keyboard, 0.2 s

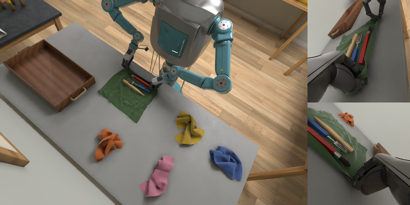R -80 974 822, -11 98 -14, -59 -17 -79, 0, tips 16 43 122, 21 56 124, 5 57 123. L 128 978 651, -1 100 0, 99 1 15, 0, tips 16 -42 122, 21 -55 124, 4 -57 124. Base. Camera 1792, 10 87 48, 99 -12 0

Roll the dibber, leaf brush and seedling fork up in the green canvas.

R> r3 s2 i1 l1 L> a1 r4
